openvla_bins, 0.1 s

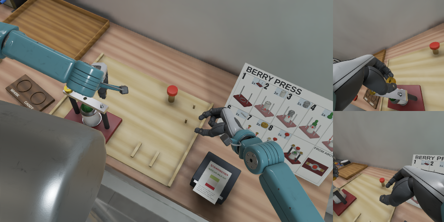R 99 36 843, -74 12 66, 31 -81 50, 15, tips 15 25 125, 15 68 126, 7 44 74. L -191 -63 897, -5 51 86, 11 86 -51, 19, tips 15 -28 124, 21 -61 126, 4 -65 125. Camera 960, 5 -51 -86

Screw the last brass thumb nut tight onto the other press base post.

128 128 128 128 128 128 41 128 128 128 128 128 128 128 128 128 127 132 125 128 126 125 12 128 128 128 128 128 128 128 128 128
